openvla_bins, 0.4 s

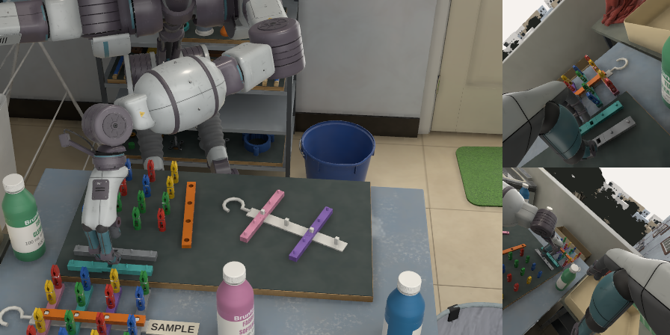R -558 -214 1677, 1 78 62, 25 60 -76, 119, tips 21 -14 152, 30 130 154, 6 130 155. L -287 154 1677, 13 70 70, 10 -71 69, 40, tips 21 -28 153, 30 -88 154, 6 -88 154. Camera 1240, -1 -78 -63

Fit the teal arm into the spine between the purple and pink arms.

128 128 128 128 128 128 255 128 128 128 128 128 128 128 128 128 128 137 139 128 128 128 85 128 128 128 128 128 128 128 128 128
